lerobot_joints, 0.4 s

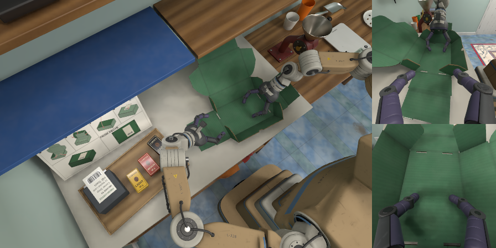R joints 96 23 -96 82 -49 17 163, 484 -32 868, 8 62 -78, 99 -12 0, 62, tips 0 -39 146, 0 39 146. L joints 98 51 -95 82 -41 47 149, 486 181 962, 6 -87 -49, -100 -7 0, 80, tips 0 49 146, 0 -48 147. Torso joints 398. Base. Camera 249 485 1874, 31 -22 -93, -57 -82 0
{"right_j1.pos": 96.2, "right_j2.pos": 22.9, "right_j3.pos": -96.0, "right_j4.pos": 81.8, "right_j5.pos": -48.9, "right_j6.pos": 17.3, "right_j7.pos": 162.8, "right_grip.pos": 49, "right_thumb_x.pos": 0.0, "right_thumb_y.pos": -39.4, "right_thumb_z.pos": 145.8, "right_index_x.pos": 0.0, "right_index_y.pos": 39.2, "right_index_z.pos": 146.2, "left_j1.pos": 98.4, "left_j2.pos": 50.7, "left_j3.pos": -95.2, "left_j4.pos": 82.1, "left_j5.pos": -40.8, "left_j6.pos": 47.5, "left_j7.pos": 148.6, "left_grip.pos": 63, "left_thumb_x.pos": 0.0, "left_thumb_y.pos": 48.5, "left_thumb_z.pos": 145.9, "left_index_x.pos": 0.0, "left_index_y.pos": -47.7, "left_index_z.pos": 146.7, "t1.pos": 398.0, "forward.pos": 0.0, "left.pos": 0.0, "turn_left.pos": 0.0}

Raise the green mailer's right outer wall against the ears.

{"right_j1.pos": 95.6, "right_j2.pos": 22.4, "right_j3.pos": -96.5, "right_j4.pos": 81.5, "right_j5.pos": -48.8, "right_j6.pos": 16.7, "right_j7.pos": 162.6, "right_grip.pos": 49, "right_thumb_x.pos": 0.0, "right_thumb_y.pos": -40.3, "right_thumb_z.pos": 146.8, "right_index_x.pos": 0.0, "right_index_y.pos": 39.3, "right_index_z.pos": 146.5, "left_j1.pos": 82.0, "left_j2.pos": 48.7, "left_j3.pos": -94.8, "left_j4.pos": 78.3, "left_j5.pos": -24.7, "left_j6.pos": 49.5, "left_j7.pos": 145.3, "left_grip.pos": 63, "left_thumb_x.pos": 0.0, "left_thumb_y.pos": 48.8, "left_thumb_z.pos": 145.7, "left_index_x.pos": 0.0, "left_index_y.pos": -47.6, "left_index_z.pos": 146.5, "t1.pos": 396.6, "forward.pos": 0.0, "left.pos": 0.0, "turn_left.pos": 0.0}
